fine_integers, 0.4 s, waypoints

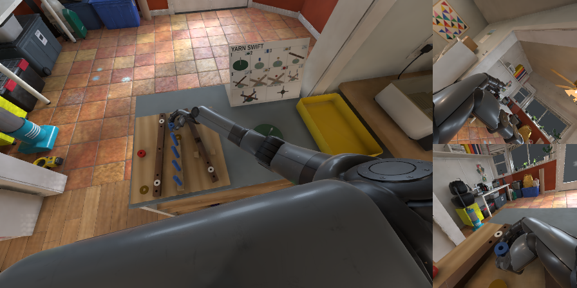R 620 96 36, -17 77 -61, 97 23 1, 29, tips 17 24 124, 26 70 125, 6 69 125, -13 40 66. L 437 461 692, 99 -13 1, -13 -96 -24, 96, tips 17 13 122, 29 -106 123, 6 -107 125, -18 -107 121. Base. Head -13 62. Camera 113 -15 697, 46 -11 -88, -23 -97 0
62027,9586,3558,-14465,-18298,-7228,2898,1708,2372,12376,2558,6958,12459,560,6884,12479,-1310,4010,6648,43668,46065,69237,-21254,4001,-21770,9600,1684,1262,12196,2906,-10597,12349,560,-10689,12459,-1799,-10702,12099,0,0,0,-2342,10746

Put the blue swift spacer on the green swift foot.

62058,9556,3520,-14462,-18291,-7247,998,1901,4895,11580,2447,5853,12191,560,5787,12072,-1310,4012,6351,43692,46030,69245,-21249,4007,-21771,9600,1684,1261,12197,2905,-10594,12350,560,-10686,12460,-1800,-10705,12098,4,0,5,-2337,10745
